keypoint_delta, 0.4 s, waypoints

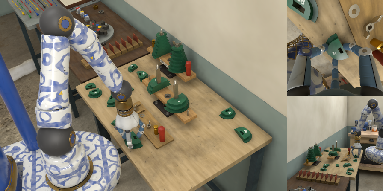R -149 1021 894, 1 100 0, 87 -1 -49, 45, tips 0 -28 147, 27 16 147, -28 16 147. Base. Camera 1040, -7 67 74, 100 10 0

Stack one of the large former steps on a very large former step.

R514463508513501487487501513t500521491i475485488m525486488 B500500500
